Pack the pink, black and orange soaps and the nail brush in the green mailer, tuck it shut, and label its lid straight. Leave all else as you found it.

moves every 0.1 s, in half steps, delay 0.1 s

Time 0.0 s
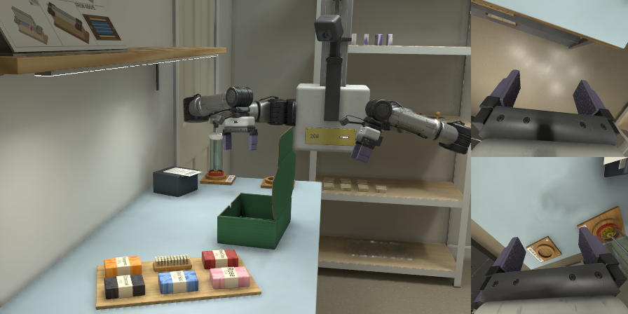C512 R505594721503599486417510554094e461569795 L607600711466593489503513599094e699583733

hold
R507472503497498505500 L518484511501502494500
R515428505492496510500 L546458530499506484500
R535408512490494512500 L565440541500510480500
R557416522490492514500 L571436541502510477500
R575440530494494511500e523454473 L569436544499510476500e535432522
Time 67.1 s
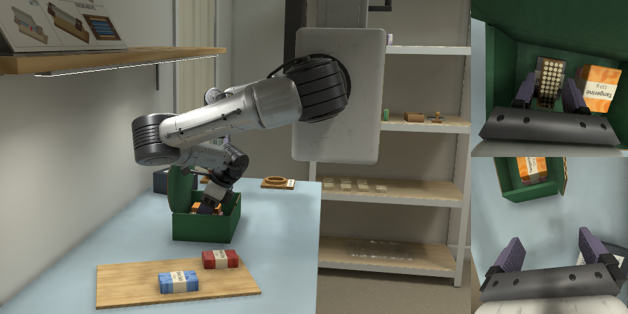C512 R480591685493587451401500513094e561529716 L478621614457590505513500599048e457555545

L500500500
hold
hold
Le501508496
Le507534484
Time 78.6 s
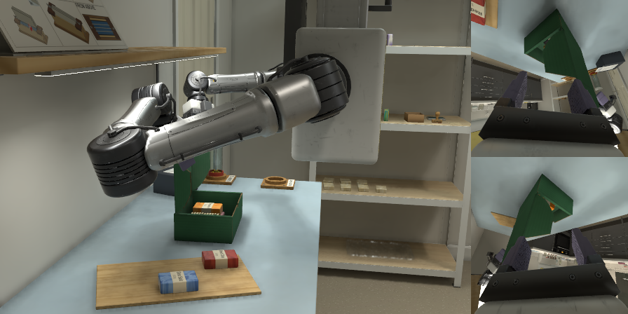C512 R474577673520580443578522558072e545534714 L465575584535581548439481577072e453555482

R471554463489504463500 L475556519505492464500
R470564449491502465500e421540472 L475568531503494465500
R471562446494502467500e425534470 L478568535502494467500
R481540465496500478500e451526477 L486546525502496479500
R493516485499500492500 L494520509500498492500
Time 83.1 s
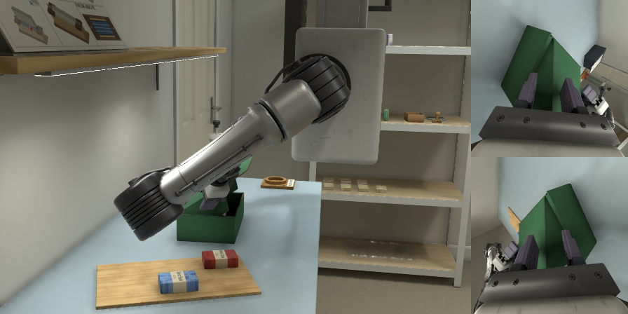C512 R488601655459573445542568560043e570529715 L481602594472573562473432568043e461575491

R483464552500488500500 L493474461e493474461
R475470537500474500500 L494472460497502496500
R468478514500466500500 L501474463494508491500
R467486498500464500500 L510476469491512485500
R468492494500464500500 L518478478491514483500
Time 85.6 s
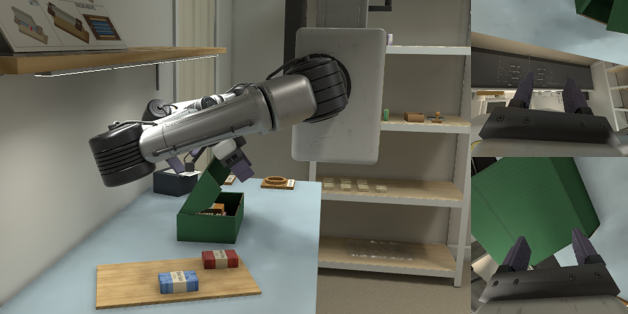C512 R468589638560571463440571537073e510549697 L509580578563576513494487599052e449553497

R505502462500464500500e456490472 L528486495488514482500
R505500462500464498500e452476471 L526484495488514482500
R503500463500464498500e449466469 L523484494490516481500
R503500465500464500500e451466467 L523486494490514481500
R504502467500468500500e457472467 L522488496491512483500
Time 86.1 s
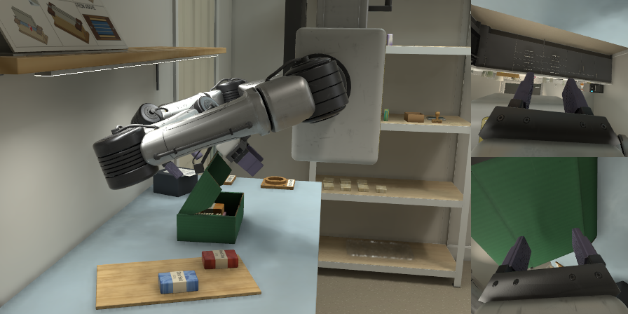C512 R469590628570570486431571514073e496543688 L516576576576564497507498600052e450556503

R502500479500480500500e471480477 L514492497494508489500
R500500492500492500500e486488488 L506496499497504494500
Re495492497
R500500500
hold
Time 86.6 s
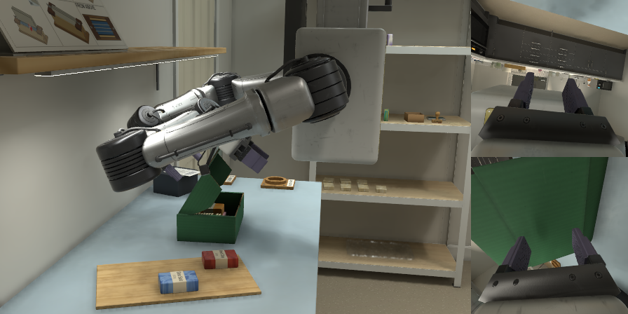C512 R469590625571570493430571508073e493539685 L518575576580560491511500599052e450557505

hold
Le504512499
Le515536501
Le525554501
Le529556503
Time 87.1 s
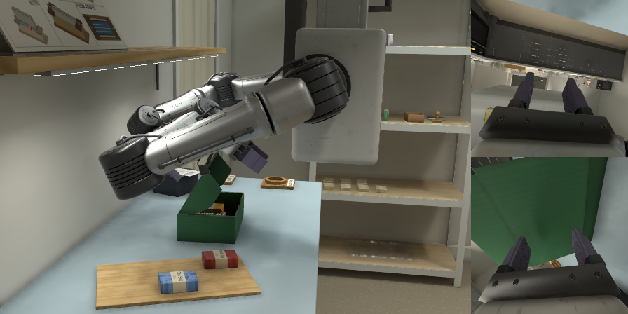C512 R469590625571570493430571508073e493540685 L518575576580560492511500599052e453564505

Le529554505
Le522540506
hold
hold
hold
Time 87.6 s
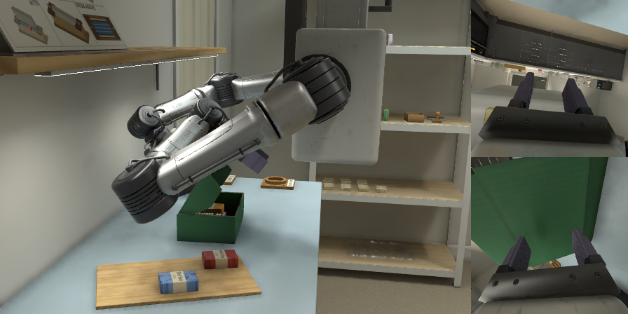C512 R469590625571570492430571508073e493540685 L518575576579560491511500599052e457572506

hold
R507528497
R513554495500498500500
R511560496
R504552497
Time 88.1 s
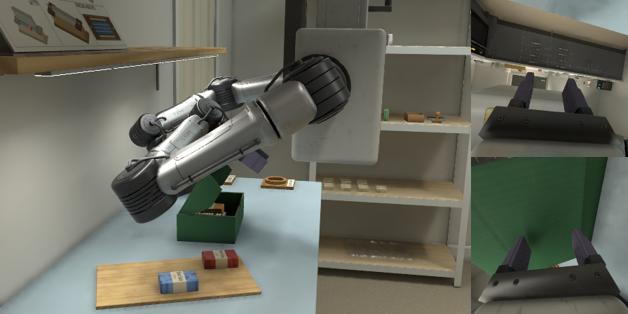C512 R471599624571570493430571507073e493544684 L518575576580560491511500599052e457572506

R502546500
R506542499 L501500506
R506540501 L506500542
R504534501 L509500580
R504522501 L510498598
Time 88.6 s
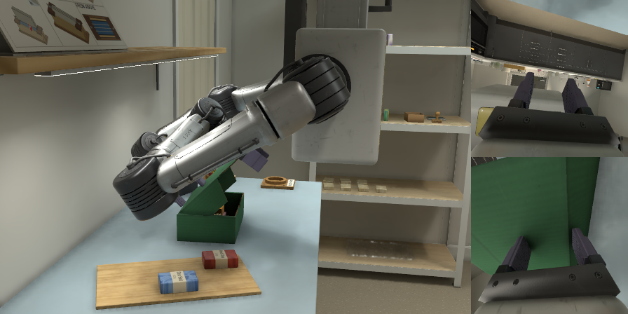C512 R472609624571570493431572507074e493550682 L519575585580560491511500599052e457572515

L513498599e516496595
L512500597e520494592
L512502595e521490588
R500500500500500500500 L504508585e520490574
L497516572e521492557
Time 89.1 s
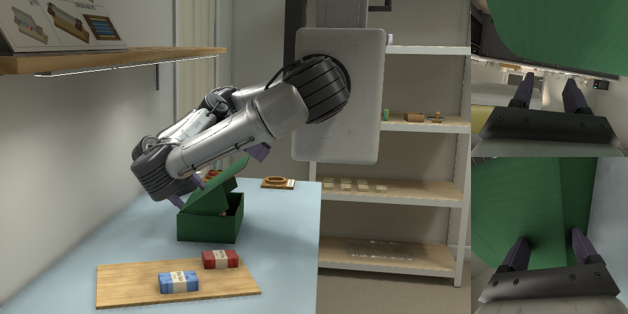C512 R472610624571570493431572507073e493551682 L521575611580560491511500599052e462570539

L488524553e517498537
L481530538
L483526519500498502500
L491518506
L504524499501498504500
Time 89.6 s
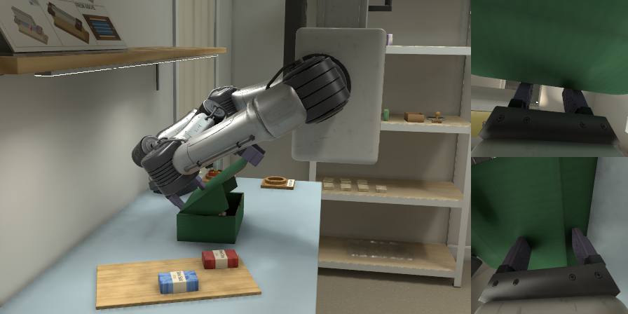C512 R472610624571570493431572507073e493551682 L518581619579560492511500599052e465570545

L514536497501500506500
L520542496501500506500
L518544497500500508500
L516544497500500510500
L512546498501500514500
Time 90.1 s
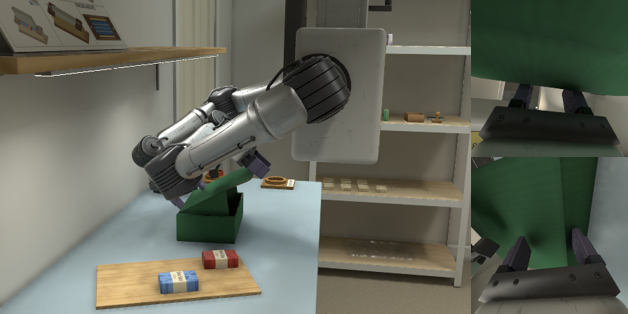C512 R472610624571570493430571507074e493550682 L523592619575566492511500599051e467573545

L506548497502500522500
L498548498504500530500
L488538500504498532500
L478524500502498534500
L470518502503500536500
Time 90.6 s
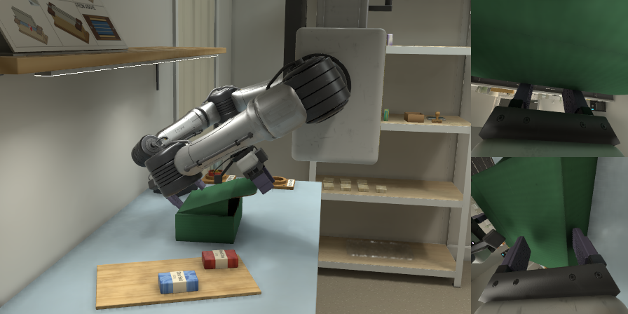C512 R471610624570571493429570507075e493550682 L524601619557582494510500599051e466570547

L466518502503500536500
L464520503505498536500
L462522503503498536500e491476508
R512502498 L466520502502500534500
L470520502504500534500
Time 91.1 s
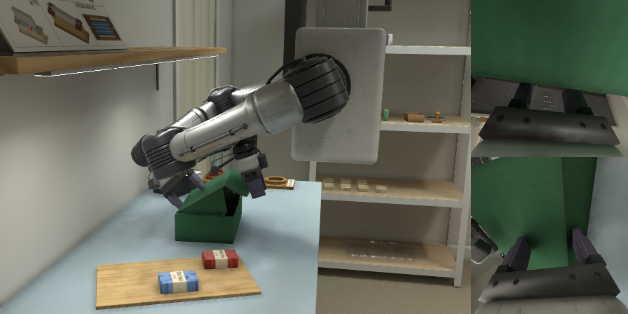C512 R472610624570571493429570507074e493550682 L517606620528596497510500599052e464562550

L468520502504500534500
L466518502502500532500
L462518503502500530500
R506502499500500500500 L460516504503500524500
R508506499501500506500 L470506502501500514500
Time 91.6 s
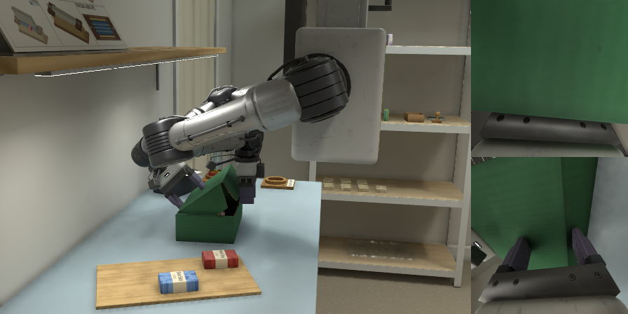C512 R472610624571570493430571507073e493550682 L508611621501600500510500599052e463557553

R508508499500500512500 L486496501
R510510498501500516500 L496494499500500502500
R510512498502500520497
R510514500502500522500
R510516500503500524500 L500498500
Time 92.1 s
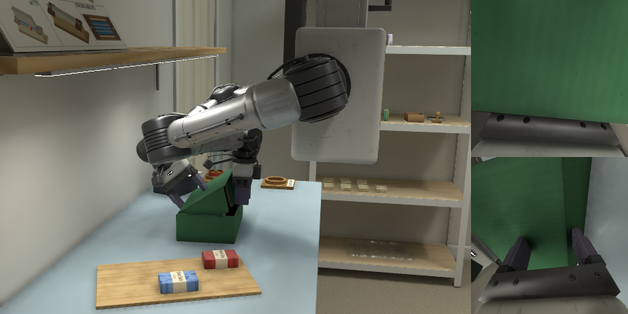C512 R473611624560580494421560508073e496549686 L506611621498600500510500599052e462556553

R508516499503500528496 L502498500
R504512499504500530496 L506498499
R504512499503500528500e514488518 L510498498
R504512501503500528500 L516496497
R504512499501500528500 L520484498
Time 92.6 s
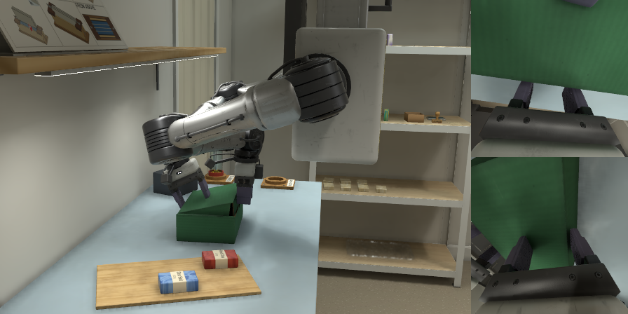C512 R473613624537593496408538510067e500546690 L508611620498600500510500599052e463556554

R504512499503500526500 L524472497
R504510499502500520500 L520458498
R502508500501500514497 L516452497
R502506500501500508500 L510468498
R502506500501500504500 L504490499
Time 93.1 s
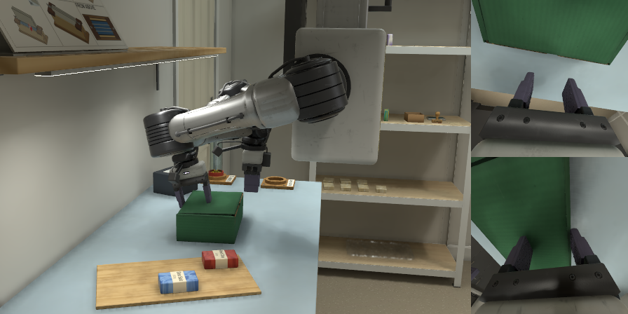C512 R474615624522597498403522510067e502546693 L513601620498600500510500599052e463552556

hold
R502504500 L500500500
hold
hold
hold
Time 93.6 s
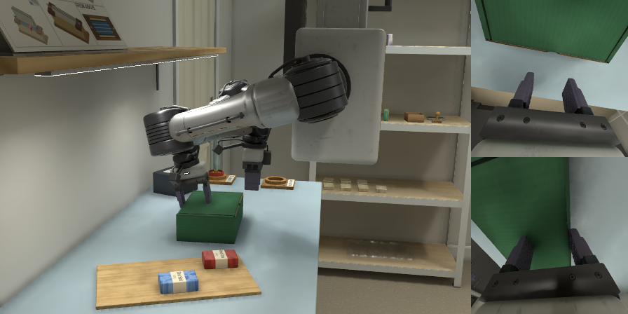C512 R474615624522598498403522510065e503546693 L513601620498600500510500599052e463552556

hold
R498486500 L502492489504496499460
R493464503 L503484481508492499460
R487440507500500502500 L500482480510490500460
R485430515501502506530 L498482480512490500500
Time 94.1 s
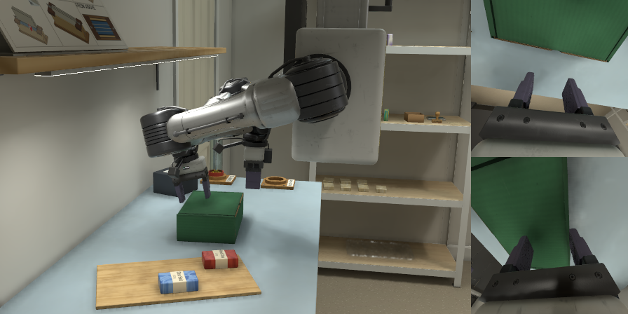C512 R472608624521598498403521510064e503543694 L513598617498600505506495600050e461552553

R486440541505506515500 L494484481512492498460
R489460571509510525500 L486488480510496498460
R492474585510512529500 L479490484512498500500
R492480585510514531500 L473492485512500500500
R492482585510514531500e575476541 L468494482512500500500
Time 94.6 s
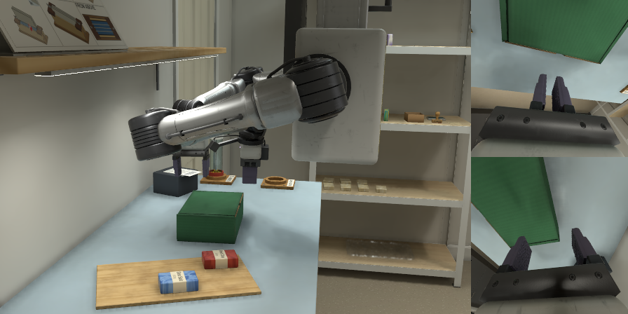C512 R469596642499600504402498520081e518535705 L509594612499599517502483599005e456552543

R492482585512512530500 L466494482512500498500
R492480587512512530500 L465496486512502498500
R492480585510512531500 L461500489512504500500
R492480587510512533500 L462500491512504500500
R492480587510512533500 L461500489510504498500
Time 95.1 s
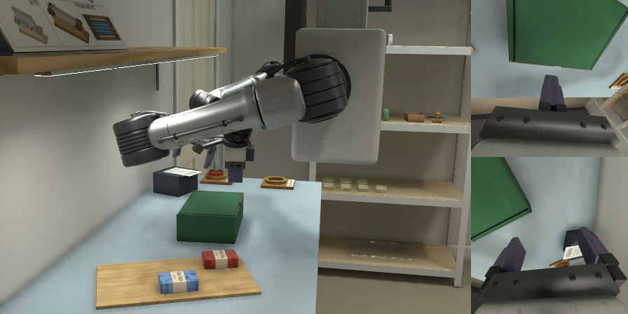C512 R467591666471594515410467529094e539530713 L499593608500596528503472596000e451553529

R494480585510514531500 L461500489510506498500
R492478587510514531500 L461500489512506500500
R492478587512512530500 L461500489512504500500e491492453
R494478587512512530500 L462500491510504500500e493496454
R493478583510512531500 L462500491510504498500e496500456
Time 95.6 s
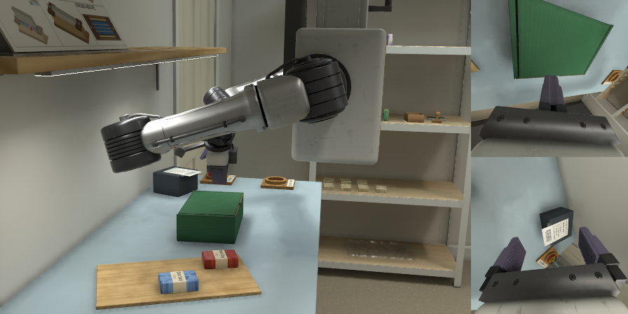C512 R465585690448580529428440535094e558528716 L488593605503593538508462592000e448552516

R496480576510512529500 L466502490510504498500
R497488547505508517500 L478500494
R497496519 L491500498
R499498504500500502500
hold
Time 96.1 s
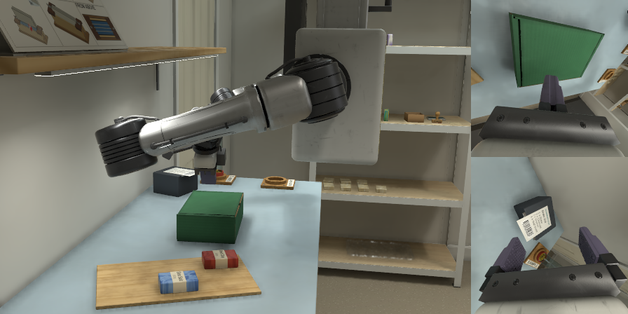C512 R464582701439571535439429536094e565527716 L483593604504591542509458590000e448552510

hold
hold
R503538516
R508574529
R507586535
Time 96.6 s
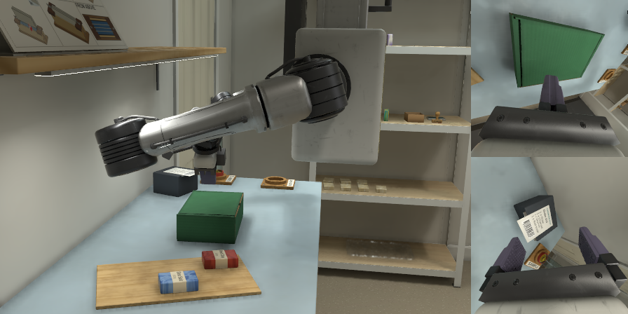C512 R465590704439571535439429536094e564529716 L483594604504591542509458590000e448552510

R502582534
R491562526
R481544520e469510500
R475534517
R474528515
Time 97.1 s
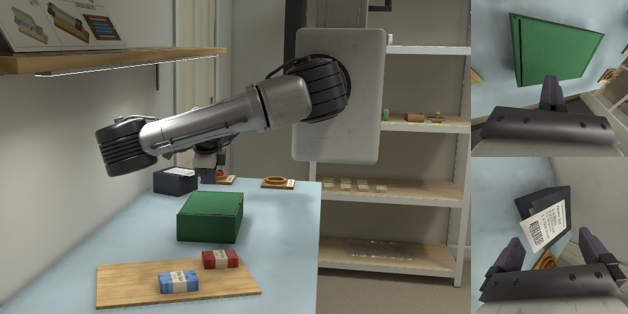C512 R461606711439571535439429536094e557532715 L483594604504591542509458590000e448552510

R485520509
R494506503
hold
R500498500500502500460
R500500500500500500460
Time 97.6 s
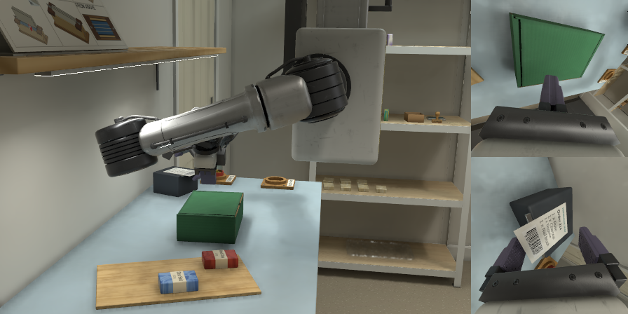C512 R459608712439571536439429536094e555533715 L483594604504591542509458590000e448552510

R500500500500500500460
hold
R500500500500500500460
R498500500500500500460
R494496503502500502460
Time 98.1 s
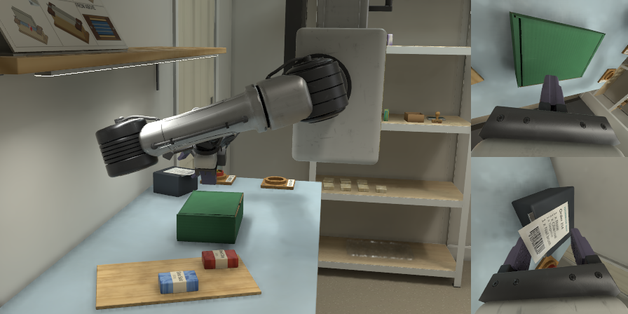C512 R461609712440572535438430536060e555533715 L484594604504591542509458590000e448552510

R489494506502500502460
R494500503500500500460
R502502500500500500460
R502500500500500500466
hold
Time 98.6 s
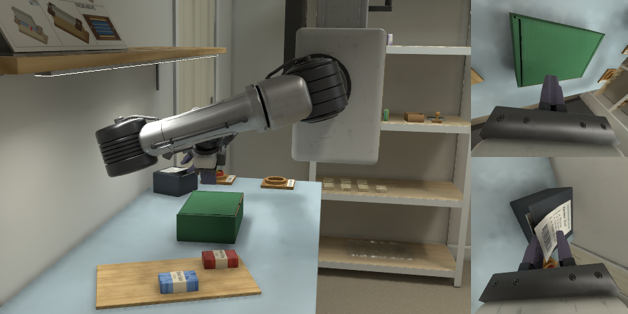C512 R459608712439571535439429536016e555534715 L483594604504591542509458590000e448552510

hold
hold
hold
hold
R504476497
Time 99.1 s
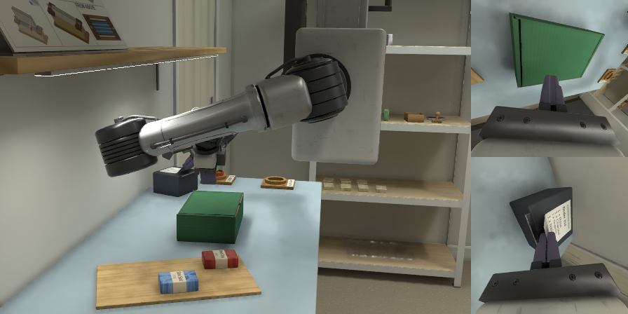C512 R459608712439571535439429536000e555533715 L483594604504591542509458590000e448552510

R509450494
R517430491
R522420486
R525420471500490500500
R526430456500478500500
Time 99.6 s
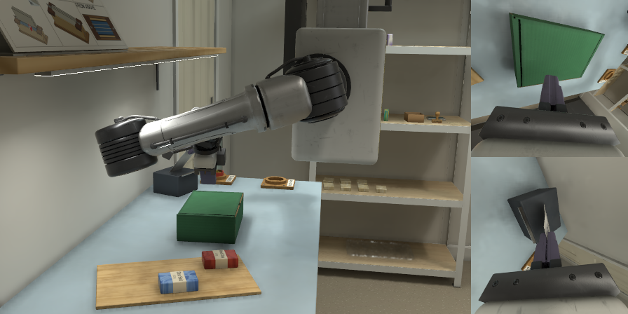C512 R464590708438571534438429534000e566528716 L483594604504591542509458590000e448552510

R522456445500470500500
R515482440500464500500
R509498439500462500500
R509502441500462502500
R509504441500462500500
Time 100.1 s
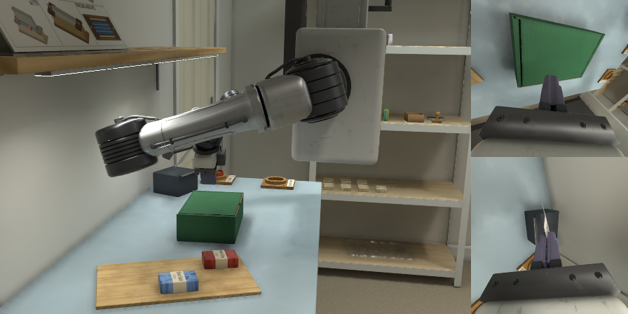C512 R468584692430570512430429512000e573526715 L483594604504591542509458590000e448552510

R510504443500462500500
R509502441498460500500
R511504441498462500500
R511504441500462500500
R511502441500462500500
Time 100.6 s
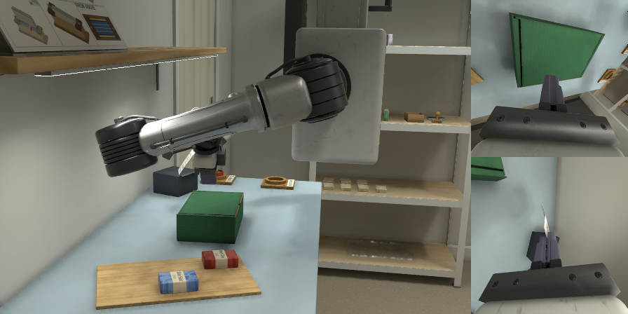C512 R471585676430570486431429486000e574526715 L483594604504591542509458590000e448552510

R512502443500462500500
R513504442500462500500
R513504440500460500500
R513504440500460500500
R513502442500460500500
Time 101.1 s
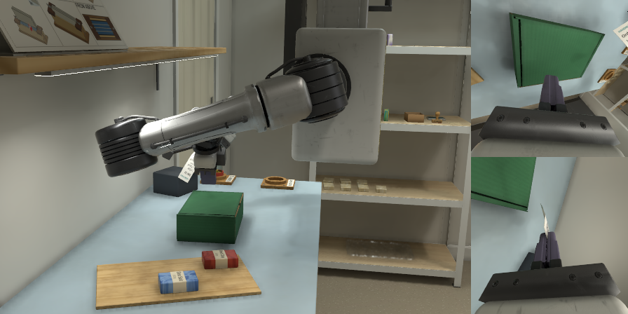C512 R475586660440570462441429462000e570527715 L483594604504591542509458590000e448552510

R513502442500462500500
R513504442500462500500
R515504442500462500500
R516502444500462500500e462504501
R516502444500460500500
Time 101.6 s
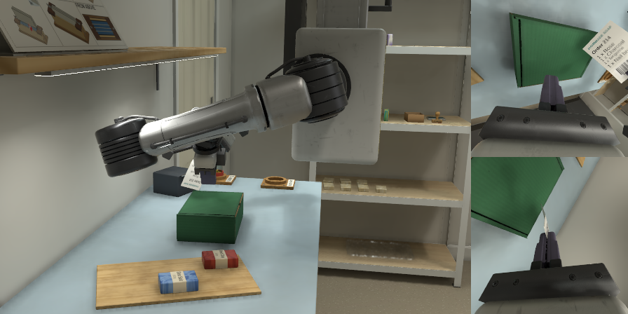C512 R479587644457570443458429444000e562529716 L483594604504591542509458590000e448552510

R514502444500460500500
R516504444500462500500
R516504444500462500500
R516504444500462500500
R516502444500462500500
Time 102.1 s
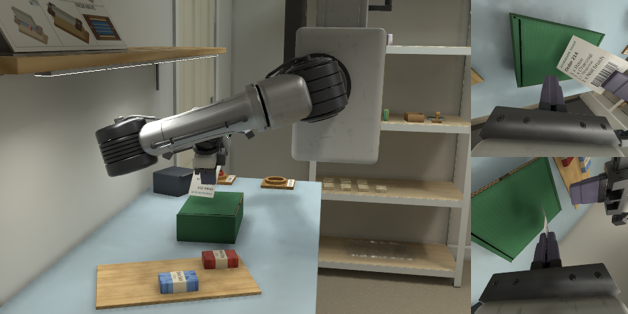C512 R483588629481571432481429432000e549532715 L483594604504591542509458590000e448552510

R515502450500464500500e443506490
R509502470500478500500e464502495
hold
hold
hold
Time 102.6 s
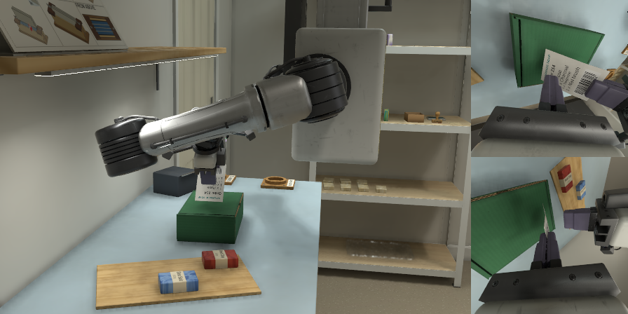C512 R485588622493571430493429430000e541533713 L483594604504591542509458590000e448552510

hold
hold
R503526507500500498500
R505552517
R506556529
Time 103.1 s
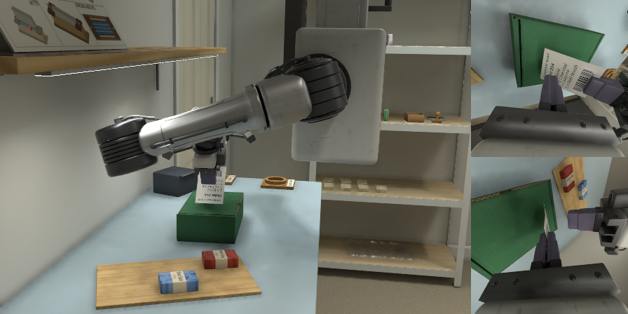C512 R486593624493570429493429430000e542535713 L483594604504591542509458590000e448552510

R505548536 L501504504
R504542530 L502522520
R504542520 L503544536502502500500
R503542516 L504554542
R502540512 L504554540
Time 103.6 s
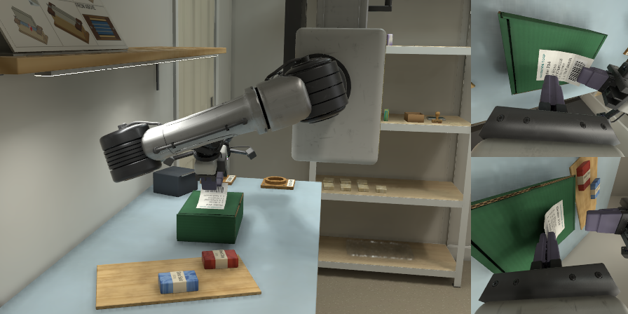C512 R487606631493570429493429430000e545539713 L484602610505591542510458590000e450558515

R499524506 L504550532e514524530
L503542524
R498502502 L500526512
hold
hold
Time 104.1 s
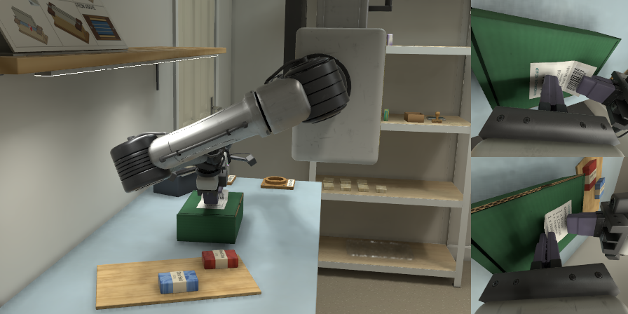C512 R487609631493570429493429430000e544540713 L484611616505591542510457590000e453562520

hold
L500500500
L500502500
L500510500
L500518500
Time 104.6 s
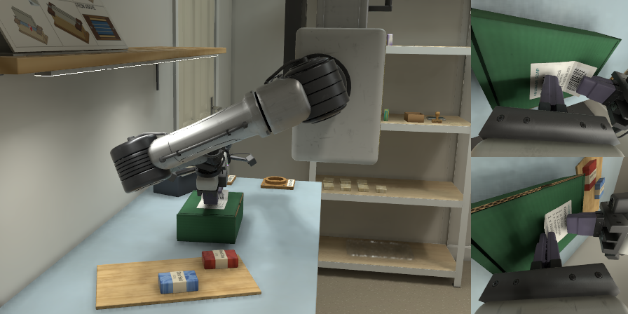C512 R487609631493570429493429430000e544540713 L484612616504590542510457590000e453563520

L500514500
hold
hold
hold
L502498500
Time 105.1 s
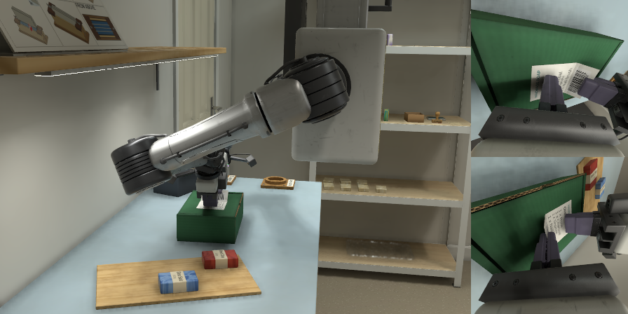C512 R487609631492570429494429430000e545540713 L484612616504590543510457590000e454563520

L503490504
L504486520
L503486536
L504496542
R500498502502500498515 L503508538
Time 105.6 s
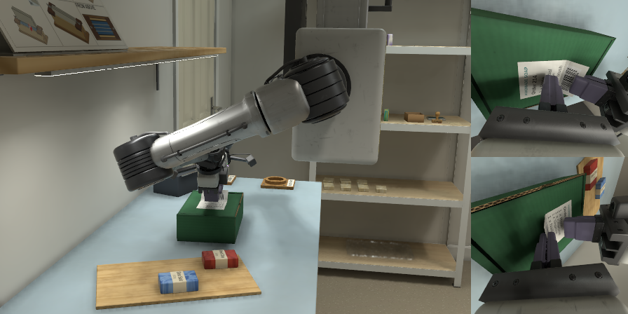C512 R487609631493570429493429430000e544540713 L485610622504591542510458590000e454563526

R500496502 L504516524e507502525
R500494500 L501518508
L500512500
L500510498
hold
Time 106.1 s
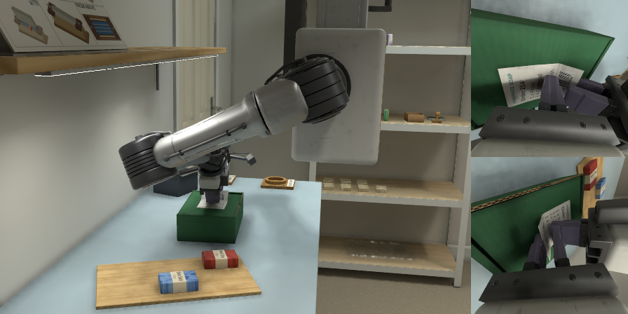C512 R487608632493571430493429430015e544540713 L485613625504590543510457590000e455563529

R501496504
R501482518
R505462536 L500504498
R505440550 L500496500
R507426556 L500488502
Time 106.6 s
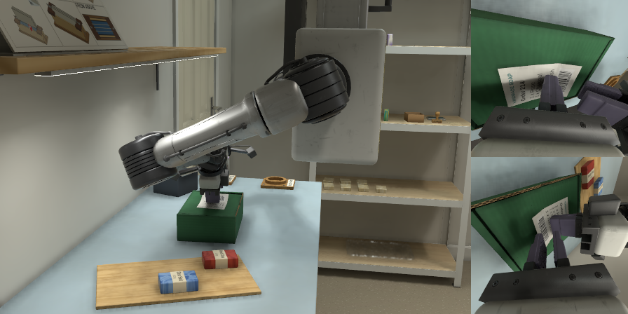C512 R487600639493571430493430429015e552535715 L486612625504591542510457590000e455563529

R505418556 L501484518
R506422552 L502488534
R504452534 L504498542
L505506538
R500500498 L504516522
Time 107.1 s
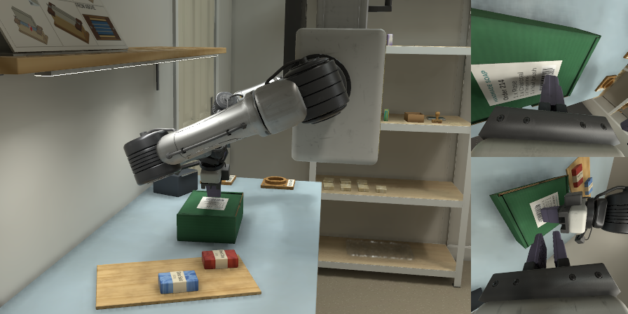C512 R489585649493571430493429429015e562529716 L486611633505591542510458590000e457563537

L501520508
hold
L500506500
hold
hold
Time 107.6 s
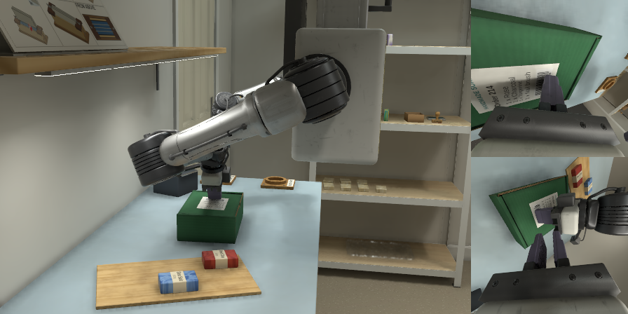C512 R489585649493571430493429430015e562529716 L486613634504590542510457590000e458564538

hold
R503500504500500500540 L499484492
R507500507500500500540 L498460480500500500540
R510500508500500500540 L495442464500500500540e474464472
R510500508500500500540 L495436452500500500540
